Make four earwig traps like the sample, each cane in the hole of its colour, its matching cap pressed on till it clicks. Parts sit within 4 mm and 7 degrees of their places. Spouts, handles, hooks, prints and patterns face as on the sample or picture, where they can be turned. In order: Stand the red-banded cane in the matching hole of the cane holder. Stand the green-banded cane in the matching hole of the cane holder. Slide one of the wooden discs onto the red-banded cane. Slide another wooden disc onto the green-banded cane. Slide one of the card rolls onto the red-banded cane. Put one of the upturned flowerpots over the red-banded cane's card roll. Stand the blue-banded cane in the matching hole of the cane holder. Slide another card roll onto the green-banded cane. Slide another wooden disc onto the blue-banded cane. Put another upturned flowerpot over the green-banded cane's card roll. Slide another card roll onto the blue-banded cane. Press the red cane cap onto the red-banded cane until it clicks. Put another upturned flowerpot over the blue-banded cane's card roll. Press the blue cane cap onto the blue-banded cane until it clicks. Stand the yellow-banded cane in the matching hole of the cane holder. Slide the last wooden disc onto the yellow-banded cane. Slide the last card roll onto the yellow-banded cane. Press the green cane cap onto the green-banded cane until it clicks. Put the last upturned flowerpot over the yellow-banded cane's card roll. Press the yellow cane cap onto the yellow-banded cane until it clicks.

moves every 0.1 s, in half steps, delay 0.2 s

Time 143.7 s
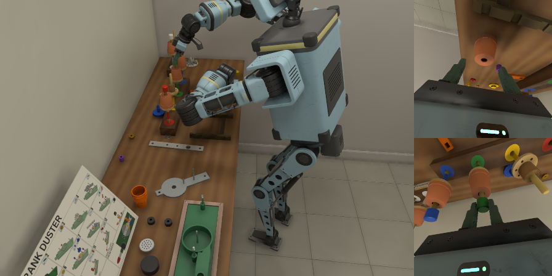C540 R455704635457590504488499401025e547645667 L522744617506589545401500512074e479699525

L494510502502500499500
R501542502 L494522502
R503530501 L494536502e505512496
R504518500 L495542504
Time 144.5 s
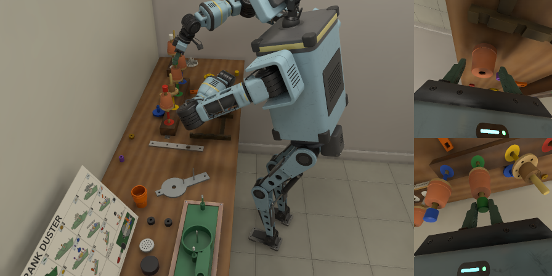C540 R456704636459591504488499401025e547645667 L522754618506589546401500512074e481704524

R500500500
R500500500499500498519 L502500499500500500473
hold
hold
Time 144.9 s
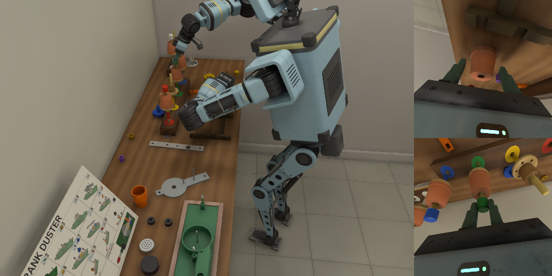C540 R456704636459591503489499401027e547645667 L522755618506589546401500512073e481704524

hold
hold
L500500500500500500495
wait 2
R510500498 L500490500
R525500497 L500476500
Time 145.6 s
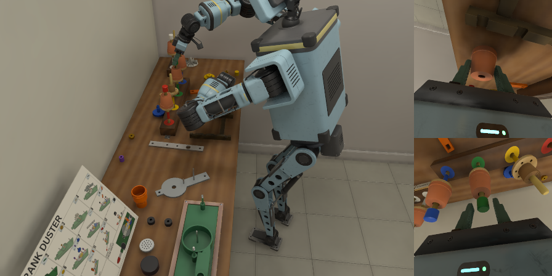C540 R456704636459591503488499401044e547645667 L522755618506589546401500512052e481704524

R546502498501500502500 L496456501500496500500
R565506502e535468543 L494442500500488500500
R576514517501500502500 L485436499500480500500
R583524533500500504500 L475434496500474500500e488468507
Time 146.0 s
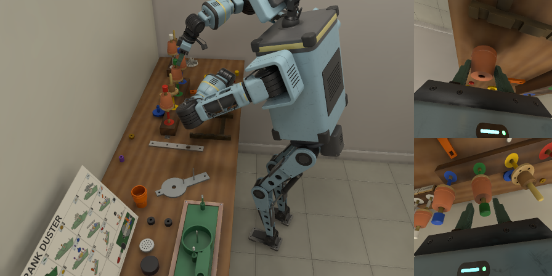C540 R467705635458591504489499401044e552640673 L521744618503588546400500507052e479701525

R581534551500500504500 L462428495500468500500e486462503
R575538564500500504500 L455426493499464498500e485460501
R571538572501500504500 L446428492499464498500
R568536575501500504500 L442430492500464500500
